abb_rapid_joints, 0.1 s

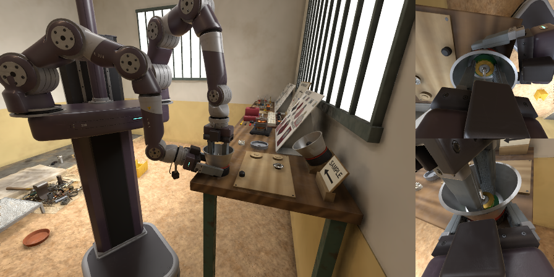R joints -57 57 41 80 1 -69 0, 358 262 22, 52 78 -33, 83 -56 0, 84. L joints 14 23 36 109 0 12 -78, 360 265 53, 0 0 -100, -89 -45 0, 41. Torso joints 713. Base. Camera 808 -161 332, -73 61 -31, 64 77 0
T_ROB_R: MoveAbsJ [-56.9,56.8,41.1,80.3,0.6,-68.8,-0.2], vmax, fine, tool0;
T_ROB_R: g_MoveTo 84.1;
T_ROB_L: MoveAbsJ [14.1,23.2,35.8,108.6,0.2,12.3,-77.6], vmax, fine, tool0;
T_ROB_L: g_MoveTo 41.0;
Set_torso [712.8];
Set_base [0.0,0.0,0.0];

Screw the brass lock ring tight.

T_ROB_R: MoveAbsJ [-56.8,56.8,41.1,80.3,0.5,-68.9,-0.2], vmax, fine, tool0;
T_ROB_R: g_MoveTo 74.0;
T_ROB_L: MoveAbsJ [14.2,23.1,36.0,108.5,0.2,12.5,-100.2], vmax, fine, tool0;
T_ROB_L: g_MoveTo 30.1;
Set_base [-0.1,0.0,0.0];
